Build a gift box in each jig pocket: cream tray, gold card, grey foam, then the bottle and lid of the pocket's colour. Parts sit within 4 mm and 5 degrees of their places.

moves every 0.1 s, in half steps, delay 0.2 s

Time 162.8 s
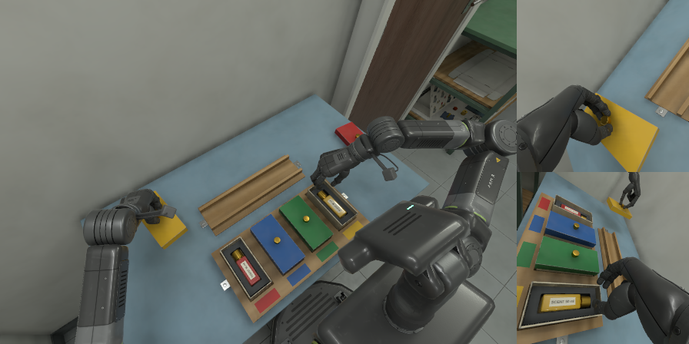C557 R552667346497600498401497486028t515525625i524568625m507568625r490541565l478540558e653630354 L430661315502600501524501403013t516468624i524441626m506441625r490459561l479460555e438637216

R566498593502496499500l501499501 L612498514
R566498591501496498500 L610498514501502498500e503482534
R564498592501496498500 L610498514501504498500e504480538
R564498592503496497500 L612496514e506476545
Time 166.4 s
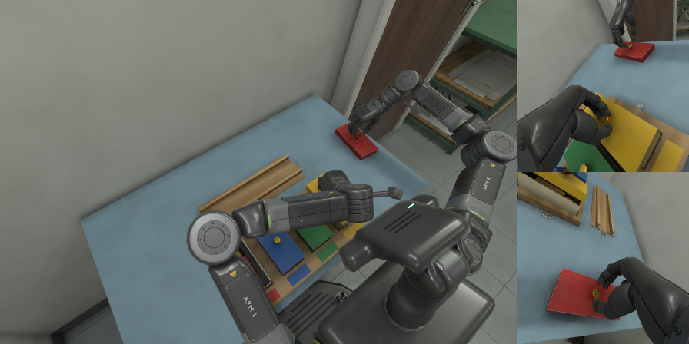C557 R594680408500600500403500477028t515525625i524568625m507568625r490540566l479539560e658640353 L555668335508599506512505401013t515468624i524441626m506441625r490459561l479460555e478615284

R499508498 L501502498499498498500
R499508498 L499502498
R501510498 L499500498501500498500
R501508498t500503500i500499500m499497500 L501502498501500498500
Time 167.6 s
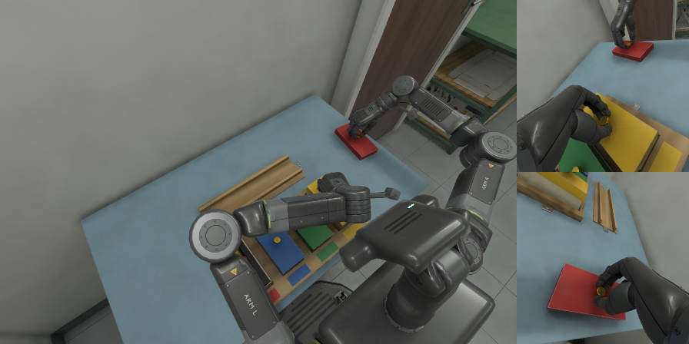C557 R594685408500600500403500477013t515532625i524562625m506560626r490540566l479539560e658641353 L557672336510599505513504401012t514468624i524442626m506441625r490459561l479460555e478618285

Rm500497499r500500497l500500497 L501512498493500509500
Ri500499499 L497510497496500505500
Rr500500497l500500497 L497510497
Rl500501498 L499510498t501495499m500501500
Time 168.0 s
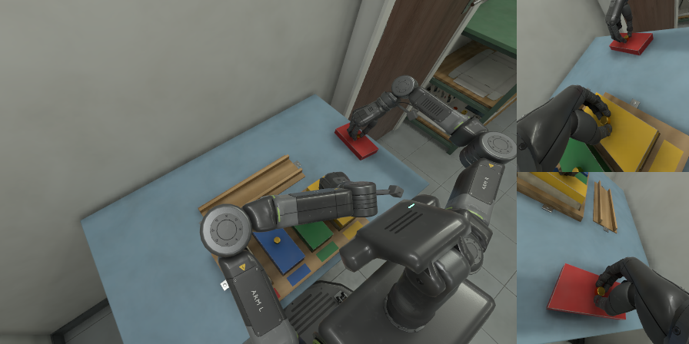C557 R594685408500600500403500477012t515533624i524562625m506560626r490540564l479539558e658641353 L557674336503600500512500401012t514468624i524442625m506441625r490459561l479460555e482617288

L499512498
Ri499498500r499501499 L501512498
L501512498e505502504
L499512498
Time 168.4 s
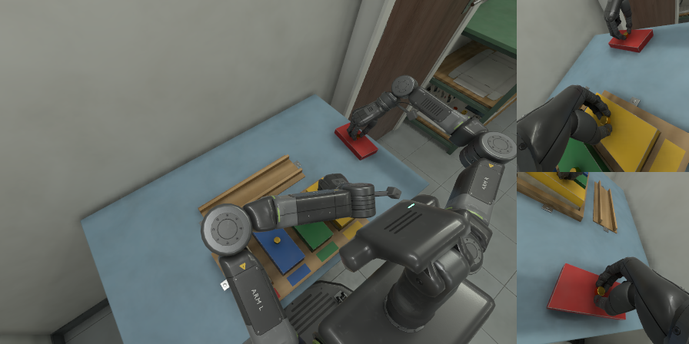C557 R594685408500600500403500477012t515534624i524562625m506560626r490540562l479540555e658641353 L557676336502600500513499401012t515468624i524442625m506440625r490459561l479460555e482618288

L499512498
L499514496
L499498498500500500500
hold
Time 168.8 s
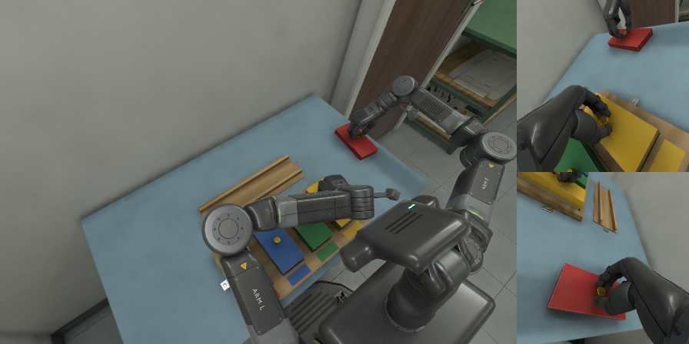C557 R594685408500600500403500477012t515533624i523562625m506560626r490541561l478540555e658641353 L557678336503600500513500401012t515468624i524442625m506440625r490459561l479460555e483619288

hold
hold
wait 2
R499484498 L499500496499500502500t501495499
R499468496 L499498496t500498500i500501500m500501500
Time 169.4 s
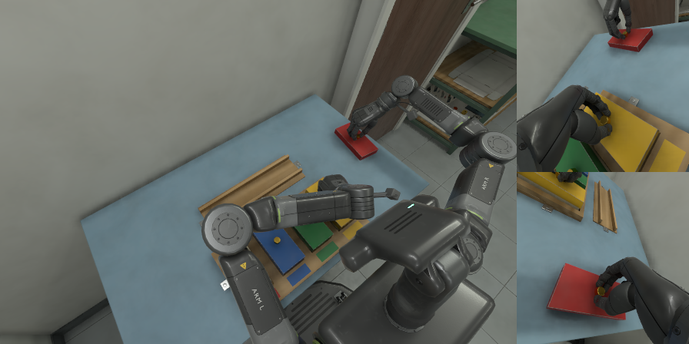C557 R594685408500600500403500477012t515533624i523562625m506560626r490541561l478540555e658641353 L557678336503600500513500401012t515468624i524441626m506440625r490459561l479460555e483619288

R497442495 L499496496t500501500i500499500m500499500
R494422490 L499492498
R480410476 L497482497t500502500i500498500m500498500
R464414457500498500500 L494468498t500503500i500498500m500498500
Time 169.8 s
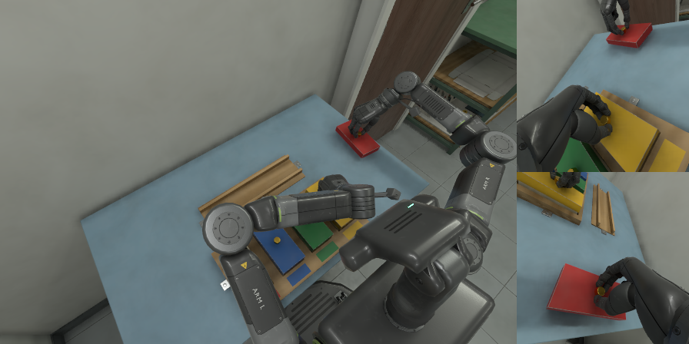C557 R593680408500600500403500477012t515534624i523562625m506560626r490541561l478540555e658640353 L557678336502600500513499401013t515469625i525441626m506440625r490459561l479460555e483618288

R447438438e499484496 L481448501t500504500i500496500m500496500
R434464422499498502500e504488495 L462434504t500501500m500498500r500500502l500500502
R428484414497496503500e503494497 L431436510t500505500i499492500m500493500r500501503l500501503
R424494413e500498500 L406450516t500510500i499488500m500489500r500501504l500502503
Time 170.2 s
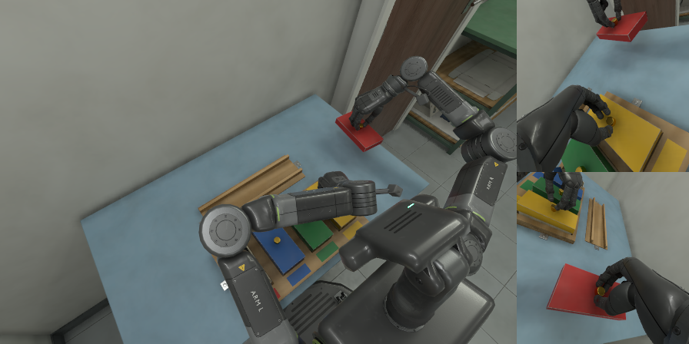C557 R587663400500600500403500476012t515534624i523562625m506560626r490541561l478540555e657636353 L555672336502600500512499401020t515472625i524438626m506437625r490459561l479460555e481616286

R423498412e496492501 L393466518t500515500i500485500m500485500r500500502l500501503
R424498413499498502500 L391478518499500502500t500514500i500486500m500485500r500500502
R428498414499496504500 L389482517
R428498414 L389482519
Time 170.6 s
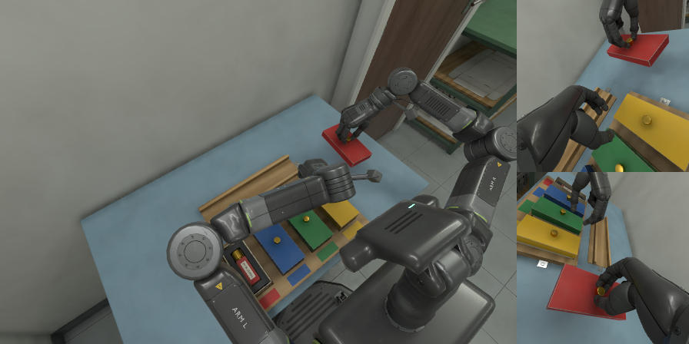C557 R571662382499600499403498474012t515534624i523562625m506560626r490541561l478540555e657634353 L537661339502600500513499401041t515481625i524425626m506425625r490460564l478461558e469615277

R426498413497498503500 L389482519e453520454
R426496413497496503500 L389482517e459514453
R426496413 L389482517501500502500
R426498413499498502500e447466519 L387484519
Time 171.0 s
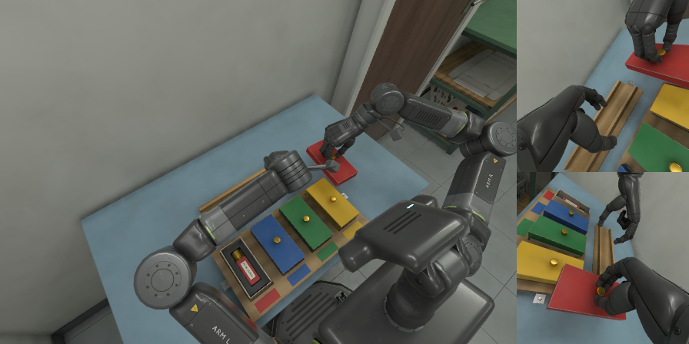C557 R556662364497600498404497472012t515534624i523562625m506560626r490541561l478540555e652632355 L514657344501600499512499401059t515490625i524416626m506416625r490460566l478461559e457619266

R426498413499498502500e441460517 L389482519
R426498413499496504500e436460515 L391482518
R426498413e426458513 L400482516499500502500
R426498413499498502500e418458511 L413486513
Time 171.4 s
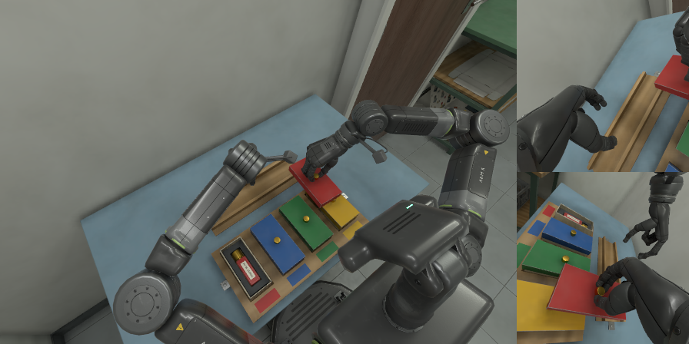C557 R540662345496600497405495470012t515534624i523562625m506560626r490541561l478540555e641624359 L490654348500600500512499401060t515490625i524416626m506416625r490460566l478461559e451623258

R426496413499498502500e412456505 L437488510
R427498411497496503500e407456497 L462492504
R428498414e405456490 L483496502
R428496416499498504500e401456481
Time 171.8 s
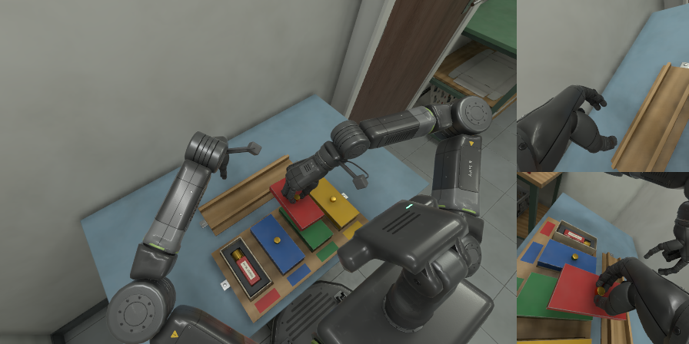C557 R524661327495600497405494468012t515534624i523562625m506560626r490541561l478540555e624615360 L471651351500600499512499401060t515490625i524416626m506416625r490460566l478461559e449625255

R426498413499498504500e399458474 L502496499
R428500414499498502500e399464468
R430500416499498502500e403468461
R433502421499496504500e408476458
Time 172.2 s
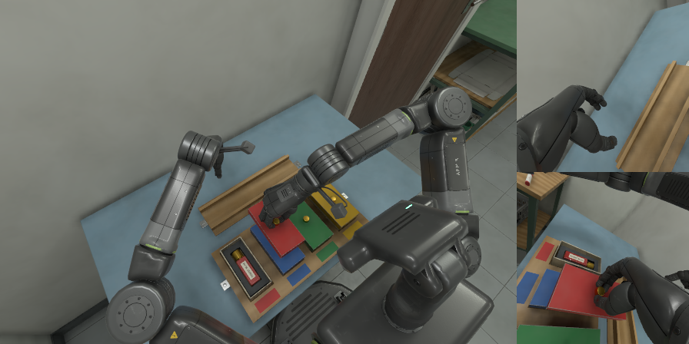C557 R509662309494600495406492466012t515534624i523562625m506560626r490541561l478540555e603605356 L469651351500600499512499401060t515490625i524416626m506416625r490460566l478461559e448625255

R441512430e418484459
R452520441e432488462
R472526465499500502500e454498477
R488524484e476502489
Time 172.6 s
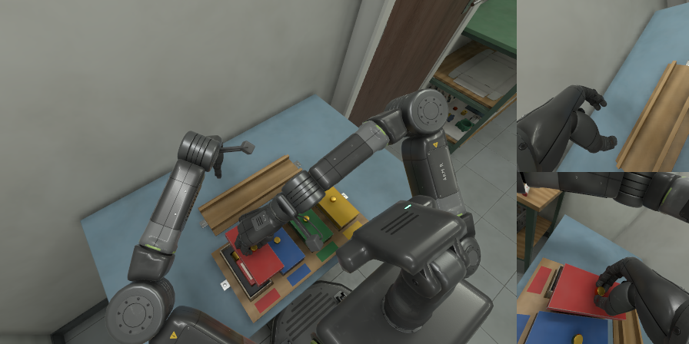C557 R494663292493600495407491464012t515534624i523562625m506560626r490541561l478540555e583599347 L469651351500600499512499401060t515490625i524416626m506416625r490460566l478461559e448625255

R499514496e490504497
Re498502501
R502496501499500502500
R502498499
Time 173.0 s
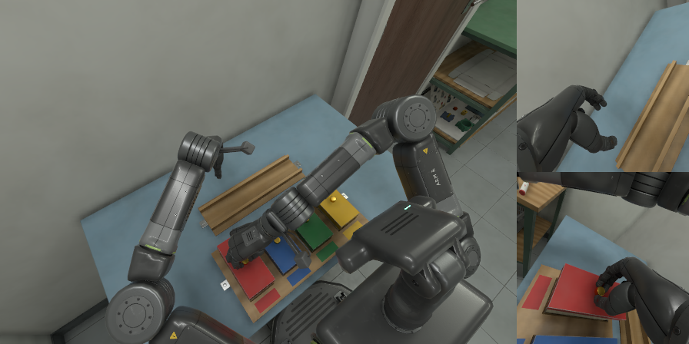C557 R490668287492600494407491464012t515534624i523562625m506560626r490541561l478540555e577599343 L469651351500600499512499401060t515490625i524416626m506416625r490460566l478461559e448625255

hold
hold
hold
R504498501 L504496499
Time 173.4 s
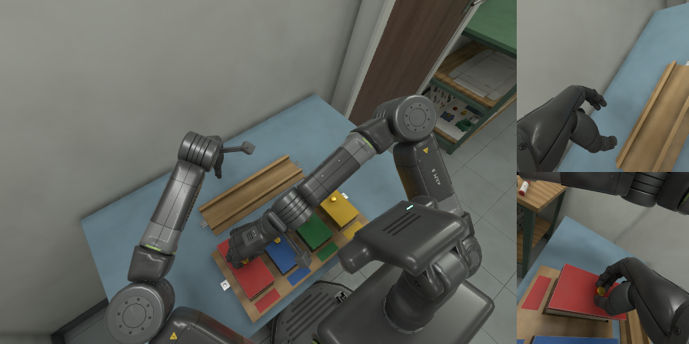C557 R490668287492599494407490464012t515534624i523562625m506560626r490541561l478540555e577598343 L469651351500600499512499401060t515490625i524416626m506416625r490460566l478461559e449625255

R506498502 L506496500
hold
L504498501
hold
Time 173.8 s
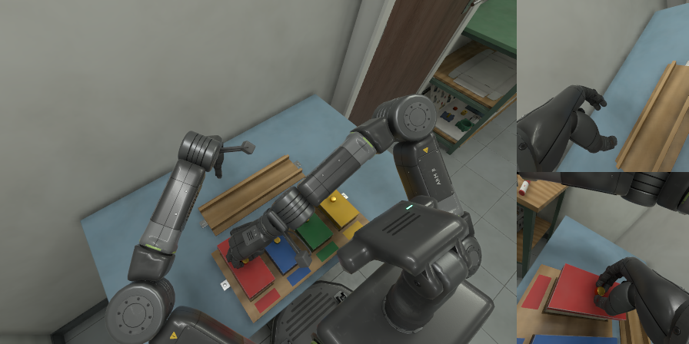C557 R490668287492599494407490464012t515534624i523562625m506560626r490541561l478540555e577598343 L469651351500600499512499401060t515490625i524416626m506416625r490460566l478461559e449625255

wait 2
R504502501
R506506502498498501500
R506508502497498503500
R504508501
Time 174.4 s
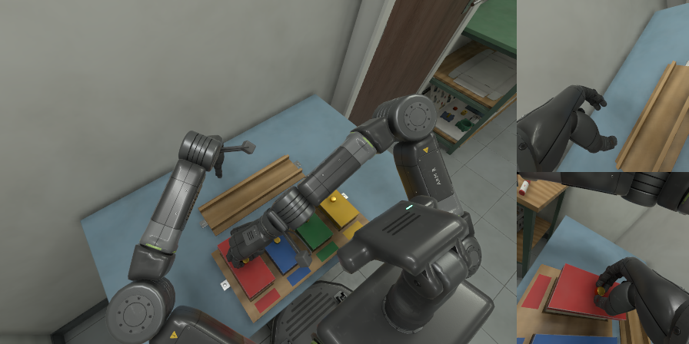C557 R490668287492599494407490464012t515534624i523562625m506560626r490541561l478540555e577599344 L469651351500600499512499401060t515490625i524416626m506416625r490460566l478461559e449625256

R502508501
R502508499
R501508496
R495504495
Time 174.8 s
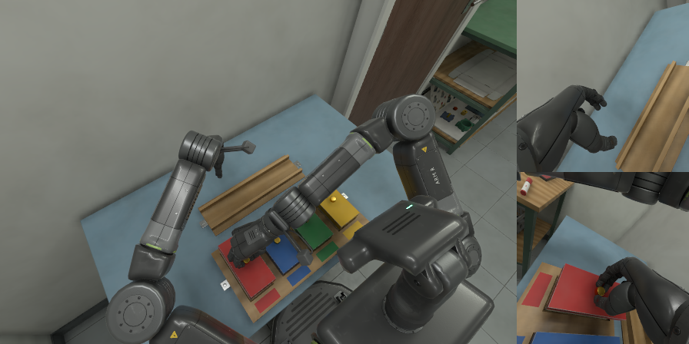C557 R491670288490599493408488464012t515534624i523562625m506560626r490541561l478540555e577600345 L469651351500600499512499401060t515490625i524416626m506416625r490460566l478461559e449625256

R493504494501500496500
R495504495507500491500
R497508495510500488500e478498483
R499510496507500489500e483498487
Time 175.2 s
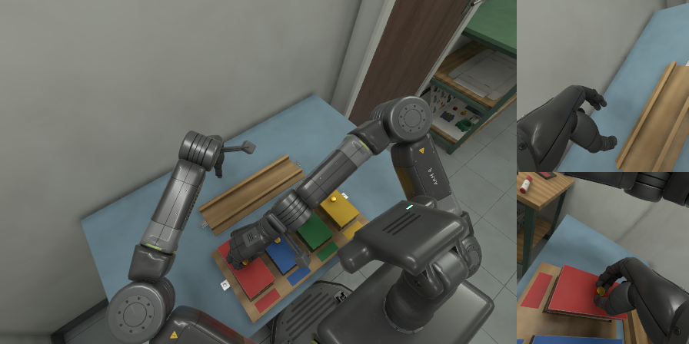C557 R490672287491599493407490464012t515534624i523562625m506560626r490541561l478540555e575600344 L469651351500600499512499401060t515490625i524416626m506416625r490460566l478461559e449625256

R502512499504500493500
R504512501
R504512501
R504512501
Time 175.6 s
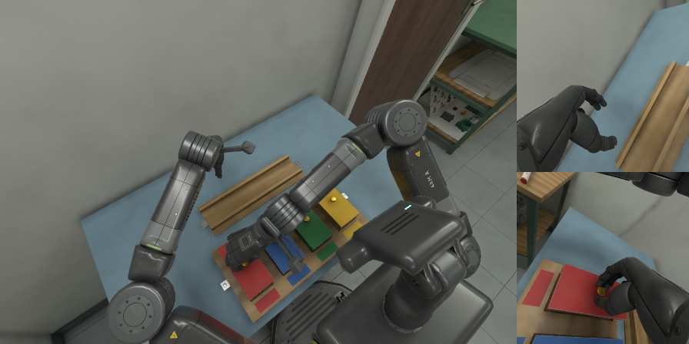C557 R489674286498600498407498463012t515533624i523562625m506559626r490541561l478540555e572600341 L469651351500600499512499401060t515490625i524416626m506416625r490460566l478461559e449625256

R502512501
R502512499
R502512499
R504512499
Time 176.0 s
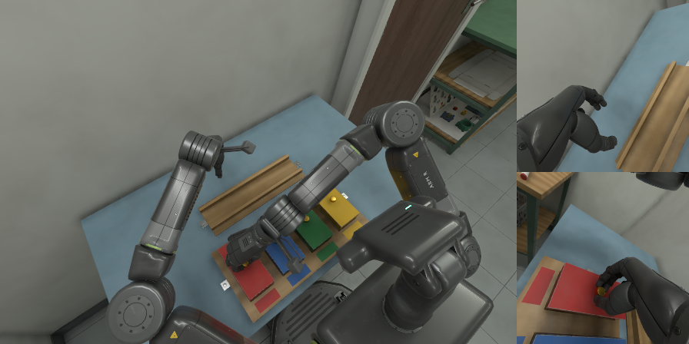C557 R489676287499600498407498463012t515533624i523562625m506559626r490541561l478540555e571600341 L469651351500600499512499401060t515490625i524416626m506416625r490460566l478461559e449625256

R504514501
R504516501
R502498501500500500500
Rt501504499i500497499r500501499
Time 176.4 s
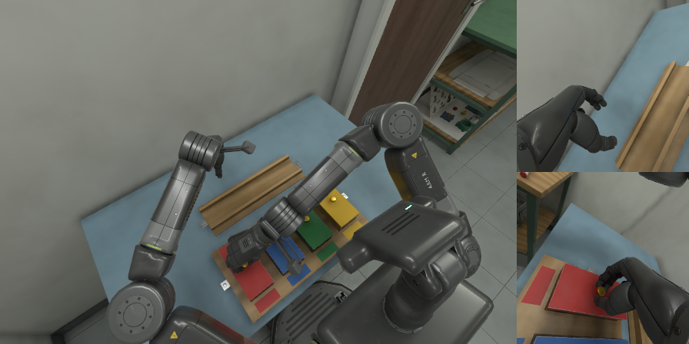C557 R489678286498600498407498463012t515534624i523562625m506560626r490541561l478540555e570601341 L469651351500600499512499401060t515490625i524416626m506416625r490460566l478461559e449625256

hold
hold
hold
R504500499
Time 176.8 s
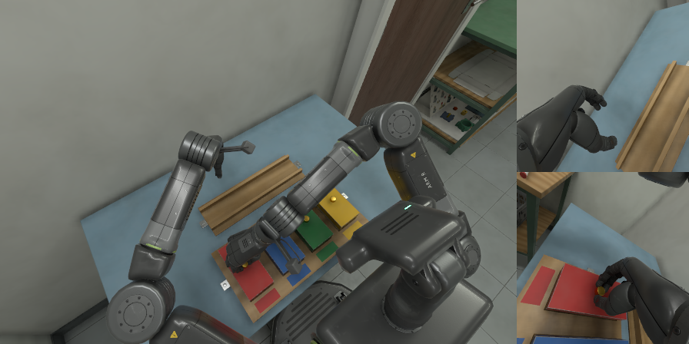C557 R489678287499600498407498463012t515533624i524562625m506559625r490541561l478540555e570601341 L469651351500600499512499401060t515490625i524416626m506416625r490460566l478461559e449625256

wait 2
Rt500503500i500498500m500498500
R504498501502500499500t500501500i500499500m500499500
Rt500499500i500501500m500501500
R504500499500500500500t500498500i500501500
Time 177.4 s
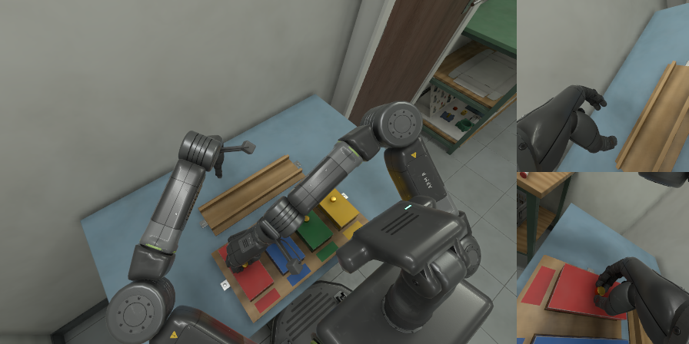C557 R489678287498600498407498463012t515533625i524562626m506560626r490541561l478540555e571601341 L469651351500600499512499401060t515490625i524416626m506416625r490460566l478461559e449625256

Rt500498500i500502500m500502500
Rt500497500i500503500m500503500
Rt500494500i500505500m500507500r500500501l500500501
Rt500493500i500503500r500500502l500500502
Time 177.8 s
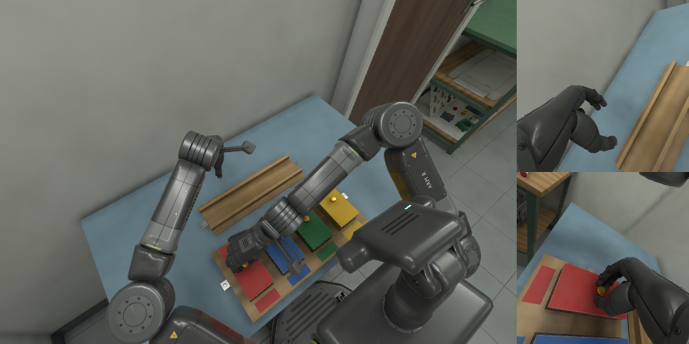C557 R489678287499600499407498463015t515532624i524564626m506561626r490541561l478540555e571601341 L469651351500600499512499401060t515490625i524416626m506416625r490460566l478461559e449625256

Rt500493500i500501500m500503500
Rr500500502l500500502
Rr500500502
R502496501r500500502
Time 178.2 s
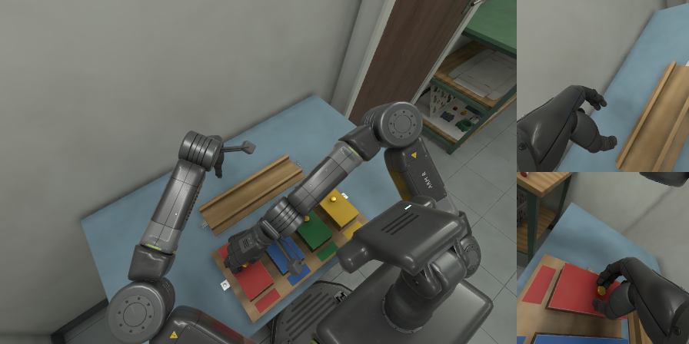C557 R490678287499600499407499463026t515526624i524567626m506567626r490541563l478540557e571601341 L469651351500600499512499401060t515490625i524416626m506416625r490460566l478461559e449625256

R502490501
R502482501t500501500r500499501l501499501
R506470502t500502500r500499501
R516448509
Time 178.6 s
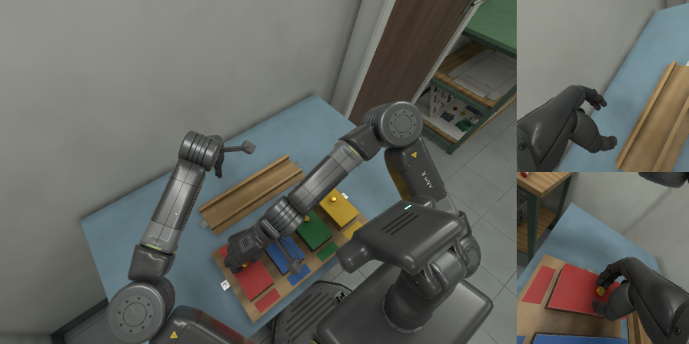C557 R490677287499600499407499463028t515524624i524567626m506567626r490541565l478540558e571601341 L469651351500600499512499401060t515490625i524416626m506416625r490460566l478461559e449625256

R528432520t500497500i500504500m500504500r500500501e547490519
R548432538t500491500i500510500m500509500e567492529
R566440554502500499500t500486500i500514500m500514500e583500537
R576452563t500487500i500513500m500513500e592510542
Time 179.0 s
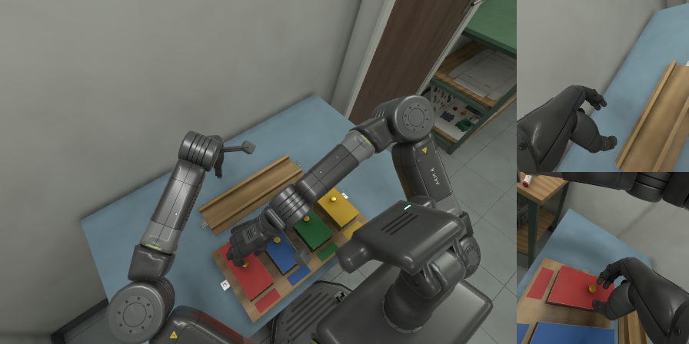C557 R493666290499600499407498463030t515524624i524569626m506569626r490540566l479539559e577599344 L469651351500600499512499401060t515490625i524416626m506416625r490460566l478461559e449625256

R581464566e597518539
R583470567501500498500e600524536
R581474566e596528529
R573474560501502498500
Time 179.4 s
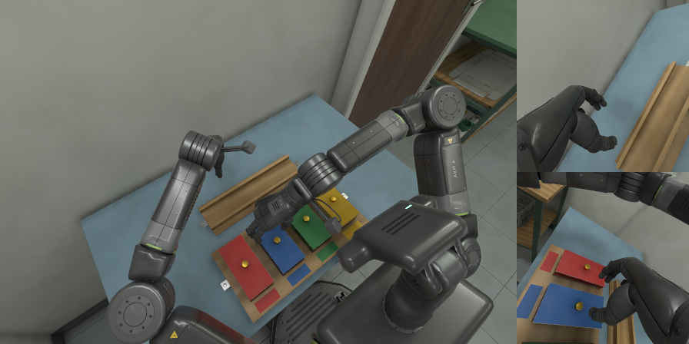C557 R509657304499600500407499464059t515510624i524584626m506584626r490540566l479539559e596600352 L469651351500600499512499401060t515490625i524416626m506416625r490460566l478461559e449625256

R561478550
R542484535503500497500
R525490521
R512494510
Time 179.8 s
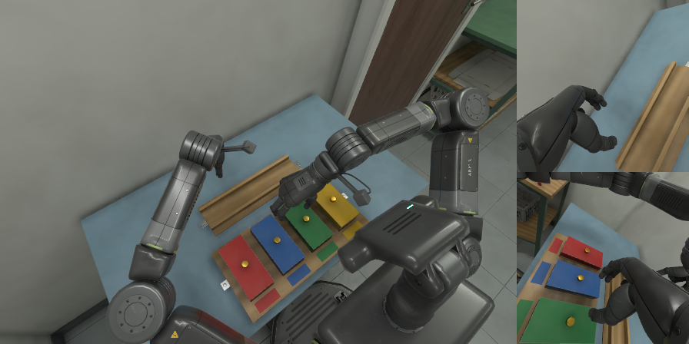C557 R523652316499600500407499464060t515509624i524584626m506584626r490540566l479539559e615606357 L469651351500600499512499401060t515490625i524416626m506416625r490460566l478461559e449625256

hold
hold
hold
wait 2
R499498496
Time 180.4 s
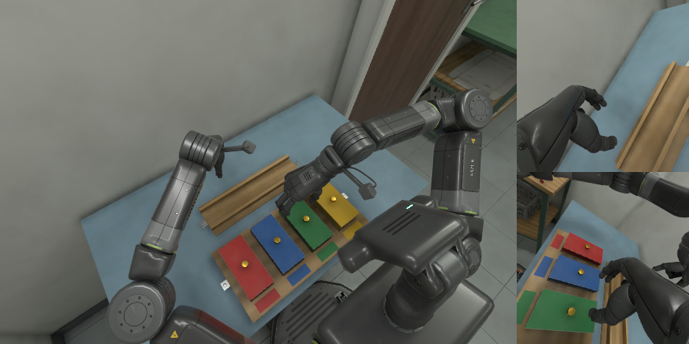C557 R525651318501600501407501464060t515509624i524584626m506584626r490540566l479539559e619607357 L469651351500600499512499401060t515490625i524416626m506416625r490460566l478461559e449625256

hold
hold
R501498498
hold
hold
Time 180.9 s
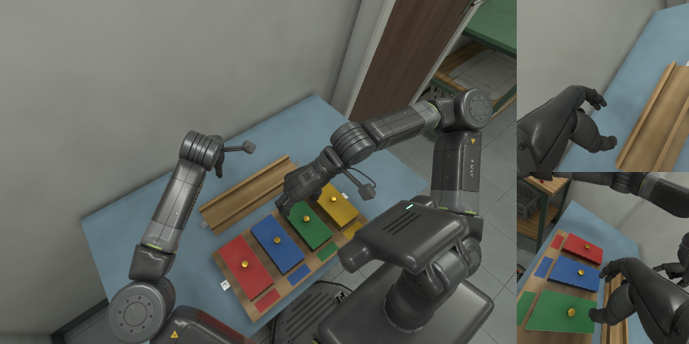C557 R525651318501600501407501464060t515509624i524584626m506584626r490540566l479539559e618607357 L469651351500600499512499401060t515490625i524416626m506416625r490460566l478461559e449625256

hold
hold
hold
hold
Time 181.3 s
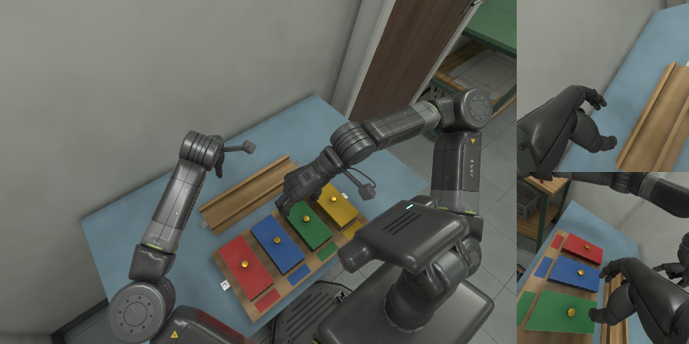C557 R525651318501600501407501464060t515509624i524584626m506584626r490540566l479539559e618607357 L469651351500600499512499401060t515490625i524416626m506416625r490460566l478461559e449625256

hold
hold
hold
hold
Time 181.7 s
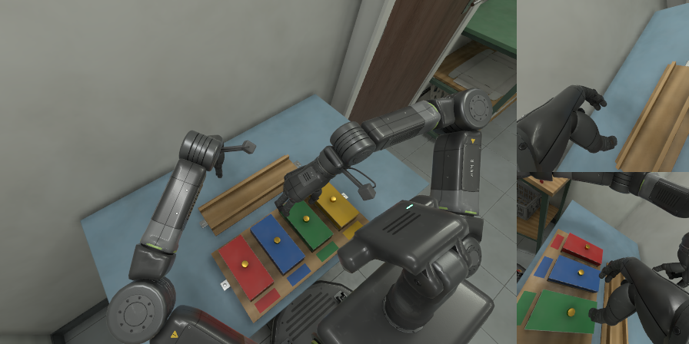C557 R525651318501600501407501464060t515509624i524584626m506584626r490540566l479539559e618607357 L469651351500600499512499401060t515490625i524416626m506416625r490460566l478461559e449625256

done
